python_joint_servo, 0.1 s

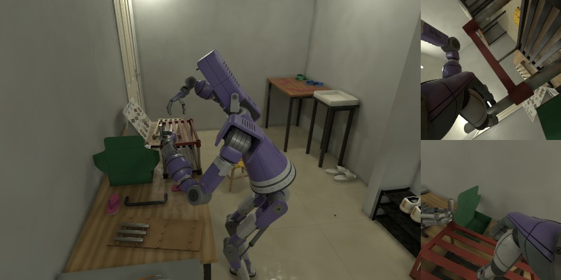R joints 72 74 -15 99 98 -85 7, 473 -349 370, -8 29 -95, 95 32 1, 71, tips 15 4 125, 21 90 125, 4 90 125, -12 90 121. L joints 55 13 -39 108 74 -37 -126, 515 -140 292, 81 -58 1, 58 81 1, 17, tips 11 -28 125, 21 -60 126, 3 -60 126, -12 -60 121. Torso joints 430. Base. Camera 43 1238 955, 12 -89 -43, -99 -13 -1
right.servo_j([1.252, 1.288, -0.264, 1.736, 1.712, -1.476, 0.122])
right.gripper.move(0.071)
right.move_thumb(0.015, 0.004, 0.125)
right.move_index(0.021, 0.090, 0.125)
right.move_middle(0.004, 0.090, 0.125)
right.move_ring(-0.012, 0.090, 0.121)
left.servo_j([0.957, 0.231, -0.684, 1.882, 1.283, -0.645, -2.195])
left.gripper.move(0.017)
left.move_thumb(0.011, -0.028, 0.125)
left.move_index(0.021, -0.060, 0.126)
left.move_middle(0.003, -0.060, 0.126)
left.move_ring(-0.012, -0.060, 0.121)
torso.move(0.430)
base.move(0.000, 0.000, 0.000)

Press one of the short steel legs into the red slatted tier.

right.servo_j([1.251, 1.288, -0.264, 1.736, 1.711, -1.475, 0.122])
right.move_thumb(0.015, 0.003, 0.125)
left.servo_j([0.958, 0.231, -0.684, 1.881, 1.283, -0.645, -2.196])
left.gripper.move(0.020)
left.move_thumb(0.010, -0.027, 0.124)
left.move_index(0.021, -0.061, 0.125)
left.move_middle(0.002, -0.062, 0.124)
left.move_ring(-0.012, -0.063, 0.121)
